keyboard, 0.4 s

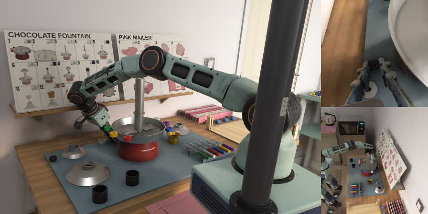R -188 480 1081, 38 81 45, 77 0 -64, 24. Base. Camera 1358, 1 29 96, 100 -5 0

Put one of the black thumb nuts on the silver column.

> a23 r47 s29 x24
